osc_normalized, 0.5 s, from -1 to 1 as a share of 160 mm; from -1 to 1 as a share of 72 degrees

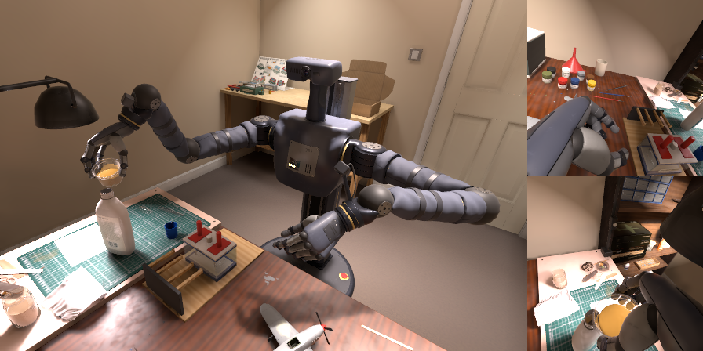R 703 -256 240, 29 29 -91, 71 -70 0, 57, tips 15 10 124, 21 81 125, 4 82 125, -12 80 122, -28 79 109. L 554 199 164, 14 -80 -58, -99 -17 -1, 14, tips 15 -26 124, 15 -67 126, 6 -44 74, -10 -40 66, -22 -39 59. Base. Camera 995 459 593, -72 -52 -47, -60 80 4

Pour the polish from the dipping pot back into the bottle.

[0.013, -0.011, -0.054, -0.089, 0.077, 0.057, 0.13, 0.000, 0.000, 0.000, 0.000, 0.000, 0.000, 0.000, 0.000, 0.000, 0.000, 0.000, 0.000, 0.000, 0.000, 0.000, 0.000, 0.000, 0.000, 0.000, 0.000, 0.000, 0.71, 0.000, 0.000, 0.000, 0.000, 0.000, 0.000, 0.000, 0.000, 0.000, 0.000, 0.000, 0.000, 0.000, 0.000, 0.000, 0.000, 0.000, 0.000]
